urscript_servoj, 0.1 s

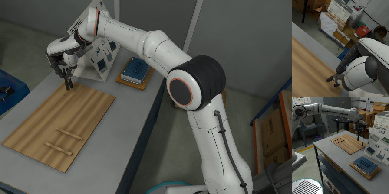R joints 54 34 68 20 58 -71, 590 -532 147, 9 2 -100, 96 -26 8, 0, tips 21 51 176, 23 77 178, 9 64 89, -14 60 80, -31 60 72. Torso joints 438. Camera 360 102 726, -14 -66 -74, -99 8 11
servoj([0.9511, 0.5984, 1.1945, 0.3543, 1.0145, -1.2383])
rq_move(255)
set_thumb([0.021, 0.051, 0.176])
set_index([0.023, 0.077, 0.178])
set_middle([0.009, 0.064, 0.089])
set_ring([-0.014, 0.060, 0.080])
set_little([-0.031, 0.060, 0.072])
set_torso([0.438])

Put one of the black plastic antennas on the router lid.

servoj([1.0126, 0.5131, 1.2811, 0.3619, 1.0645, -1.3117])
set_thumb([0.022, 0.060, 0.174])
set_index([0.025, 0.068, 0.175])
set_ring([-0.014, 0.061, 0.079])
set_little([-0.030, 0.059, 0.073])
